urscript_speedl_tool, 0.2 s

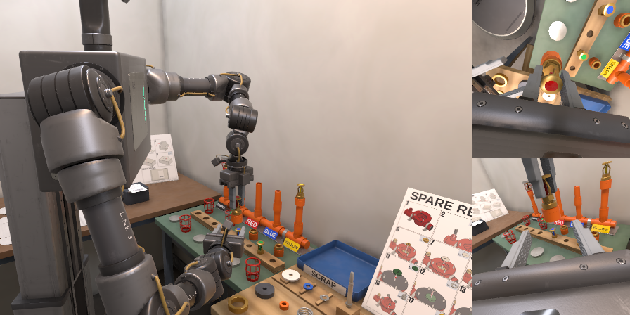R -14 483 953, 19 0 98, 98 0 -19, 66. L 5 431 1042, 1 100 0, 73 0 69, 28. Base. Camera 668, 0 25 97, 100 -1 0

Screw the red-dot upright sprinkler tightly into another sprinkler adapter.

speedl(in_tool([-0.001, 0.001, 0.014, 0.00, 0.00, 0.00]), a=5) # right
rq_move(102) # right
speedl(in_tool([-0.001, 0.001, 0.002, 0.00, 0.00, -0.75]), a=5) # left
rq_move(253) # left
set_base([0.000, 0.000, 0.00])
